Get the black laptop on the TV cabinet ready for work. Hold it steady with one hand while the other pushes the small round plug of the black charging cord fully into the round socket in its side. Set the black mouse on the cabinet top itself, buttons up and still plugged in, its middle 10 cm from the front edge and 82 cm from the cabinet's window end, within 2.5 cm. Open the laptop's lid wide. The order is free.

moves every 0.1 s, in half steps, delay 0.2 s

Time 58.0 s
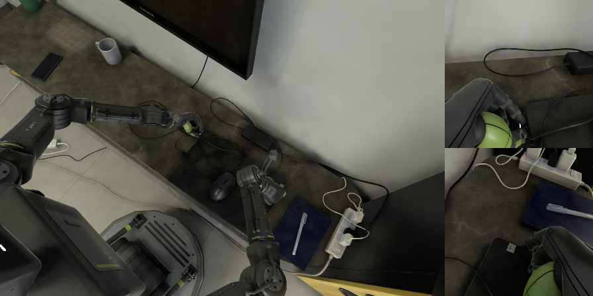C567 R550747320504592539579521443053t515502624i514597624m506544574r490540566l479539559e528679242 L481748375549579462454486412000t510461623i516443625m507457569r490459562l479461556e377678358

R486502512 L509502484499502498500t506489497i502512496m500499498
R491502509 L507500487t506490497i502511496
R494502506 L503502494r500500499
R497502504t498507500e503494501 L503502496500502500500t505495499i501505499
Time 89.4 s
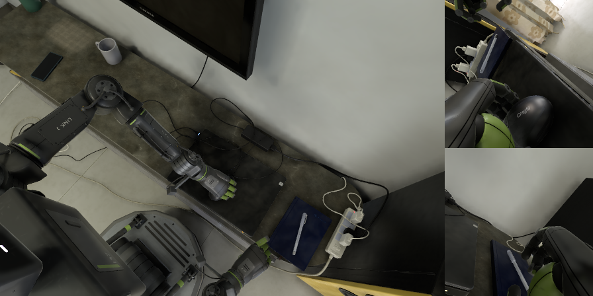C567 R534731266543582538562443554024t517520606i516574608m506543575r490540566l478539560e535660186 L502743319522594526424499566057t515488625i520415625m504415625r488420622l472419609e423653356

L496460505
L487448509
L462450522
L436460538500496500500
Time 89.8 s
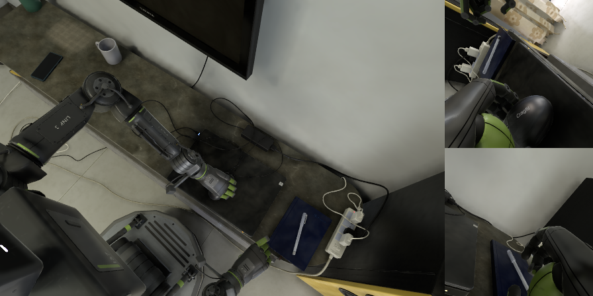C567 R534731266543582538562443554024t517520606i516574608m506543575r490540566l478539560e535660186 L502737319522594526424499565057t516488625i520415625m504416625r488420622l472419609e422647358

L421478548498494501500
L415492554500494500500
L413498553500496500500
L413500553500496500500
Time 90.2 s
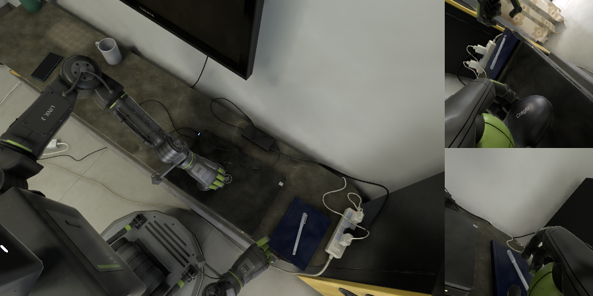C567 R534731266543582538562443554024t517520606i516574608m506543575r490540566l478539560e535660186 L488730327521594527423500563057t516488625i520415625m504416625r488420622l472419609e405643365

L414498552500494500500
L413500553500494500500t499483498i500509500
L414500555500494500500
L415500554
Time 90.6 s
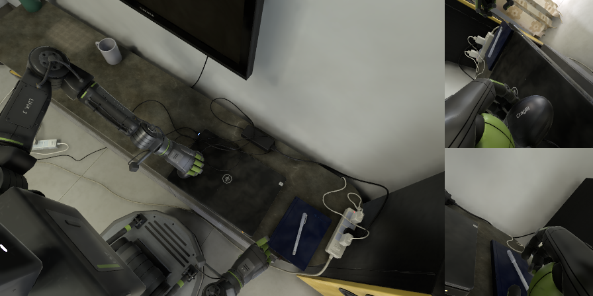C567 R534731266543582538562443554024t517520606i516574608m506543575r490540566l478539560e535660186 L469730339521594527420500560057t515488625i520415625m504416625r488420622l472419609e384640369

L414502552501496502500r500502500
L416508551499494503500
L430526544499494503500
L450542533
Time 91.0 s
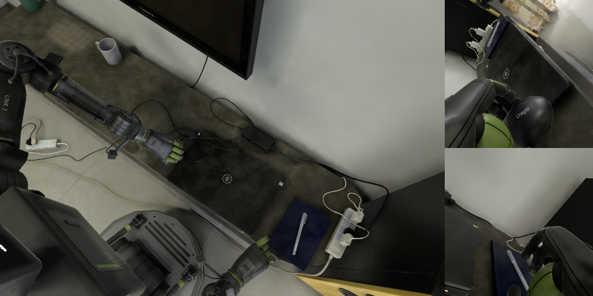C567 R534731266543582538562443554024t517520606i516574608m506543575r490540566l478539560e535660186 L450731350520594528418500558057t514488625i521415625m504415625r488420622l472419609e367634367

L469550519501498502500
L488546507
L496534502500498500500t502483498
L500520500
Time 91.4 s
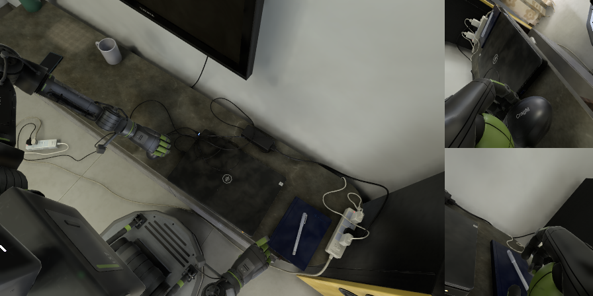C567 R534731266543582538562443554024t517520606i516574608m506543575r490540566l478539560e535660186 L441740356518594528417499556057t514488625i521415625m504415625r488420622l472419609e363640366

L500508500
hold
hold
L499500498
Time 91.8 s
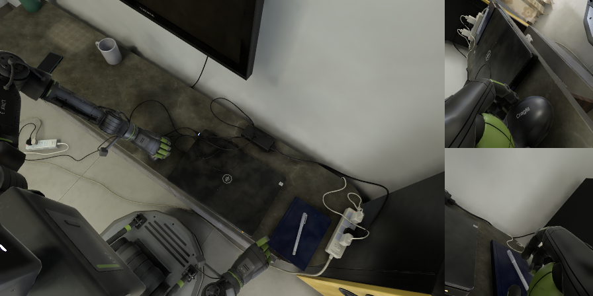C567 R534731266543582538562443554024t517520606i516574608m506543575r490540566l478539560e535660186 L441744356518594528417499555058t514488625i521415625m504415625r488420622l472419609e363643366

L499504498
L498508501
L498508501
L500508500t503483498
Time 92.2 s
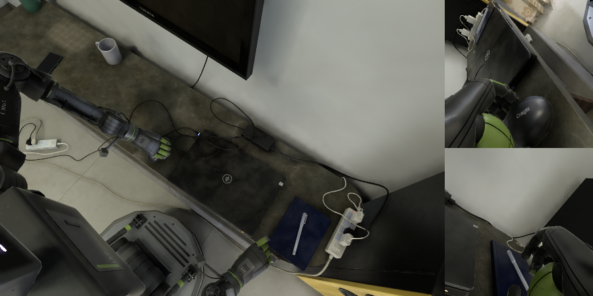C567 R534731266543582538562443554024t517520606i516574608m506543575r490540566l478539560e535660186 L441746356518594528417499555058t514488625i521415625m504415625r488420622l472419609e363644366

L500510500
L499510498
L499510498
L498510501
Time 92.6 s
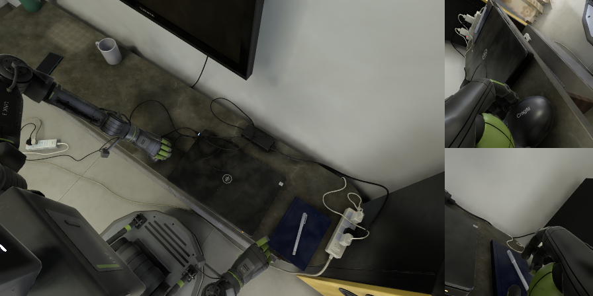C567 R534731266543582538562443554024t517520606i516574608m506543575r490540566l478539560e535660186 L441748356518594528417499555058t515488625i521415625m504415625r488421622l472419609e363647365

L498510501
L498498501
hold
hold
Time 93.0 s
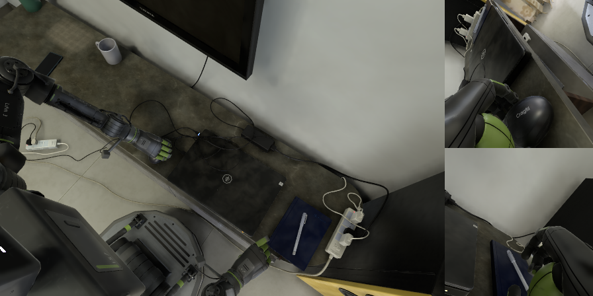C567 R534731266543582538562443554024t517520606i516574608m506543575r490540566l478539560e535660186 L441748356518594529417499555058t515488625i521415625m504416625r488421622l472419609e363647365

hold
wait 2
L497498504
L495498507
L490500512
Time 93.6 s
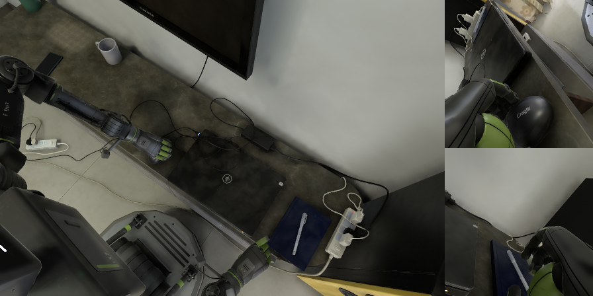C567 R534731266543582538562443554024t517520606i516574608m506543575r490540566l478539560e535660186 L441749356518594529417499555058t515488625i521415625m504416625r488421622l472419609e363647365

L488500515
L486498521
L486500525
L484500526
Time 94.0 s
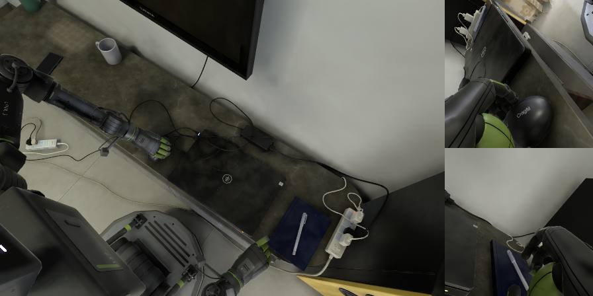C567 R534731266543582538562443554024t517520606i516574608m506543575r490540566l478539560e535660186 L439749359518594528417499556058t515488625i521415625m504416625r488421622l472419609e363645366

L482500525
L484500525
L484500522
L488500520
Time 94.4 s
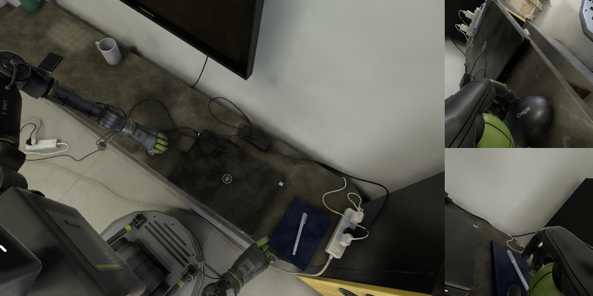C567 R534731266543582538562443554024t517520606i516574608m506543575r490540566l478539560e535660186 L435749364518594528417500555058t515488625i521415625m504415625r488421622l472419609e364642366

L490500515499498498500
L492500511
L493500508
hold
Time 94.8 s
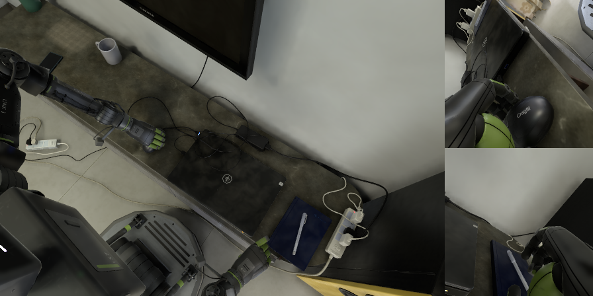C567 R534731266543582538562443554024t517520606i516574608m506543575r490540566l478539560e535660186 L433748368519594528417500555058t515488625i521415625m504415625r488421622l472419609e364641366

hold
hold
L500500500500504500500
L500500500500512500500e497504499
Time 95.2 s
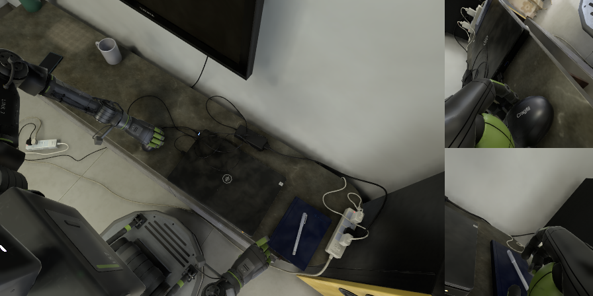C567 R534731266543582538562443554024t517520606i516574608m506543575r490540566l478539560e535660186 L433748369519594528416500555058t515488625i521415625m504415625r488421622l472419609e363641366

L500500500500520500500
L499500498500526500500
L499500498500528500500
L498500496499528498500
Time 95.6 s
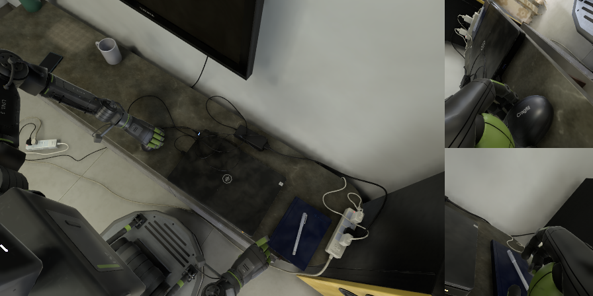C567 R534731266543582538562443554024t517520606i516574608m506543575r490540566l478539560e535661186 L433748369522594527423500564058t516488625i521415625m504416625r488421622l472419609e364641366

L501500497499524498500t499482498
L502500499500516500500
L502500499498508501500
hold
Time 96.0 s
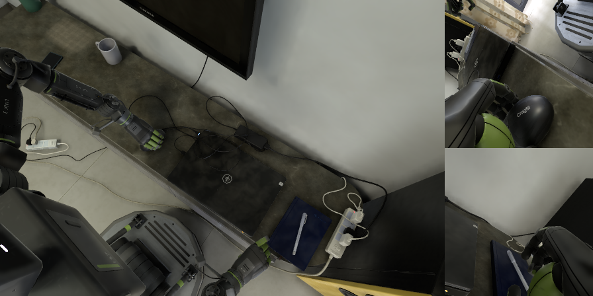C567 R534731266543582538562443554024t517520606i516574608m506543575r490540566l478539560e535660186 L432748368527594522437499577057t516488625i521415625m504416625r488421622l472419609e367641367

hold
Lt500487499i500507500m501506499
Lt500496500i500502500m500502500r500501500
Lt500501500i500499500m500499500r500499500l500499500
Lt500503500i500497500m500497500r500496500l500496500
Lt500505500i500495500m500495500r500494500l501497500
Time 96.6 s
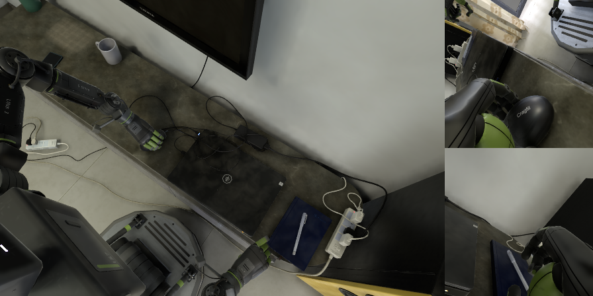C567 R534731266543582538562443554024t517520606i516574608m506543575r490540566l478539560e535661186 L433748368526594521437500578059t516489625i521414626m504415626r488421622l472419609e367641367

Lt500519499i500484499m500483499r500482500l500484496
Lt500521499i500487500m500482500r500480500l500482494
Lt500515499i500492500
Li500496500m500495500r500490499l500493496
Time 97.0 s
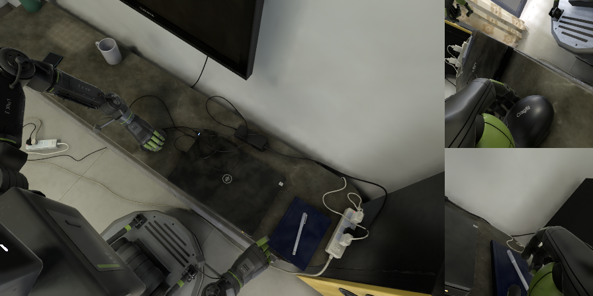C567 R534731266543582538562443554024t517520606i516574608m506543575r490540566l478539560e535661186 L433749368527594521437500578090t516506625i521400625m504401625r488405622l472404607e367641367

hold
hold
Lt499500500
hold
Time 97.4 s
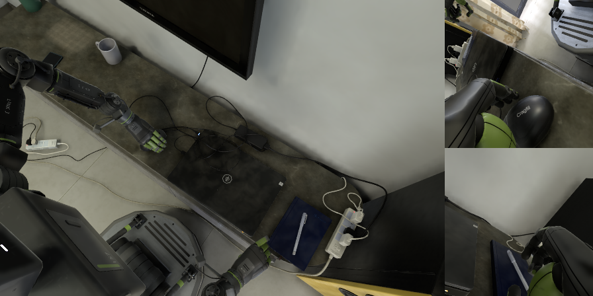C567 R534731266543582538562443554024t517520606i516574608m506543575r490540566l478539560e535660186 L433749368527594521437500578096t516510624i521398625m504396625r488395621l472397603e367641367

L500490500
L500478500
L500460500
L500448500502500499500
L500446500
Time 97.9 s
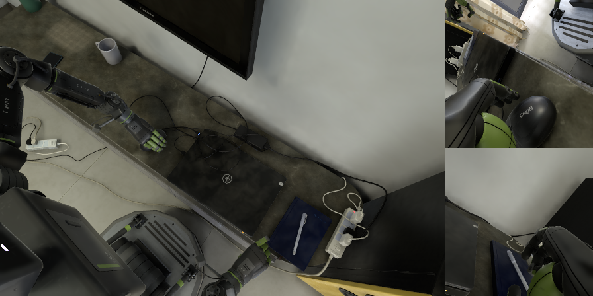C567 R534731266543582538562443554024t517520606i516574608m506543575r490540566l478539560e535661186 L433746368527594521437500578096t515510624i521398625m504396625r488395621l472397603e364639366

L498450501
L498462501
L500474500
hold
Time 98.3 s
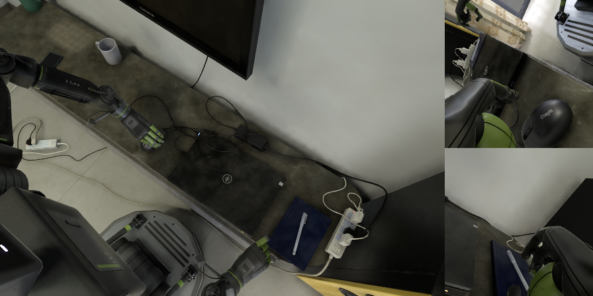C567 R534731266543582538562443554024t517520606i516574608m506543575r490540566l478539560e535661186 L433735368527594522437500578096t515510624i521398625m504396625r488395621l472397603e358634364

L502496499
hold
hold
hold
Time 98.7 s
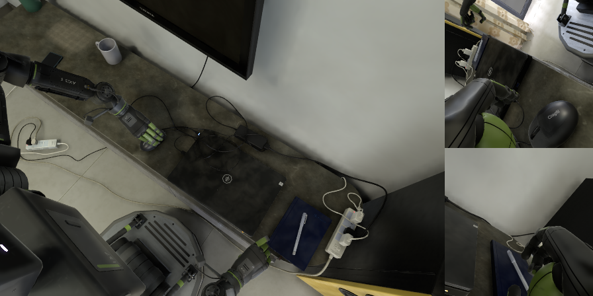C567 R534731266543582538562443554024t517520606i516574608m506543575r490540566l478539560e535661186 L433733368527594522437500578096t515510624i521398625m504396625r488395621l472397603e357634364

hold
Lm500501500
Li498497499m500515499r500509501l500501501
Lt500501500i496497499m500540487r500532497l501515506
Lt500502499i495497498m501555464r501559473l505550499
Lm502544453r502554448l507563472
Lm502521463l505545454
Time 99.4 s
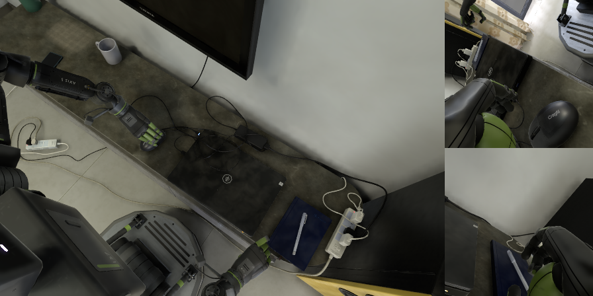C567 R534731266543582538562443554024t517520606i516574608m506543575r490540566l478539560e535661186 L433733368527594522437500578081t515511623i517396624m504435612r488429617l473416609e357634364

Li499499500l502516461
Lm501501494l500499482
Lr501500498l501500496
Lm500500499r501500498l501500498
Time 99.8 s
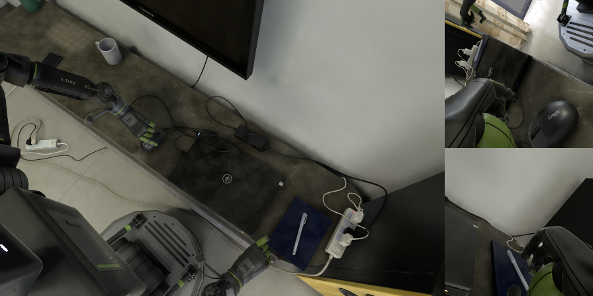C567 R534731266543582538562443554024t517520606i516574608m506543575r490540566l478539560e535661186 L433733368527594522437500578072t515512623i515394623m506456575r490460570l478461564e357634364

R500498504500498500500 L503498496497500499500t500485502i500512502r500499496l500500497
R499498516500496500500 L506498490494498497500t500482499l500500497
R497498533500492500500 L510498481489494497500t500484497i500513501e487520498
R496500552500488500500 L515500472484490495500t500489490i500511492e485528497
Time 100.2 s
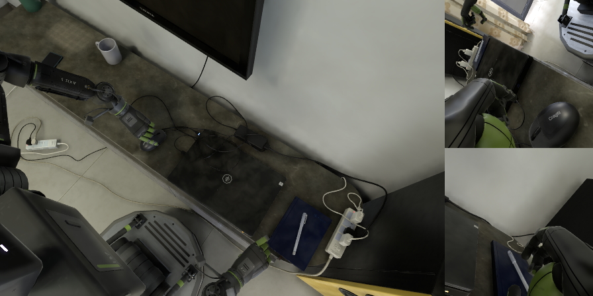C567 R534731268542582539561443555024t517520606i516574608m506543575r490540566l478539560e535661186 L433732367528594520437502578055t515501624i515404626m506456574r490460567l479461560e357634364

R487498570500482500500 L520500465480488492500t501489484i500511488
R472498585500478500500 L525500457475486491500t501490487i501511483
R454496588500476500500e509520565 L529498453471484488500t500494492i501509488e483546493
R436498579500476500500e507522569 L529500453471482488500t500496497i500503494e484550491
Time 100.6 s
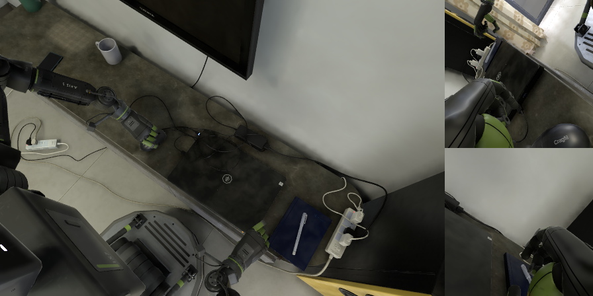C567 R530731282537582544554443562024t517520606i516574608m506543575r490540566l478539560e537664195 L438733359531595508431517570032t516485610i515419614m506456574r490460566l479461560e355640363

R421498569500476500500e501528565 L527500452471482488500i500503499
R413500557502476499500e496532561 L528498451471484488500t501494498i500502499m500500499
R407510542502476499500e490536557 L528500449471484488500t500499500i500501500m499500500
R402522525500476500500e483540550 L530500450473484487500t501496500i501504499m500500499r500500499l500500499
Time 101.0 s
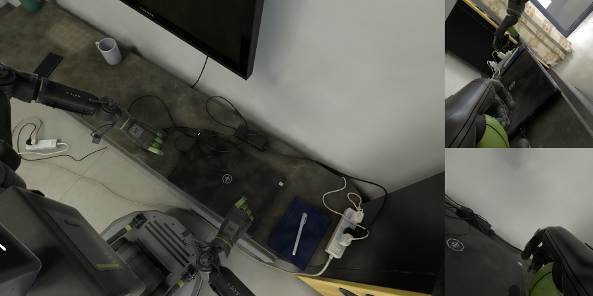C567 R514731298529582550542443570024t517520606i516574608m506543575r490540566l478539560e538669209 L445733348540592492425537555025t516481606i516425608m506456574r490460566l479461560e353650362

R407536508501478502500e478544539 L531508452474484489500t500502500i500501500m500500501r500501500l501500500
R419548497501482502500e475546529 L530522455477486492500t500501500
R441552495500486500500e475540522 L527534461484490495500i500499500r500500501
R469552501500492500500e479532516 L523538474491494496500
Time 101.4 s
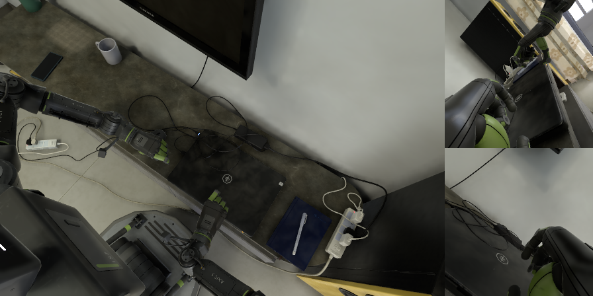C567 R494739301521582554530442576024t517520606i516574608m506543575r490540566l478539560e533679218 L452735338548585480424552538023t516480606i516427607m506456574r490460566l479461559e354660360

R488546504e483522511 L517534484
R499532503e490514507 L511524490
R501516502 L506512494
L502506499
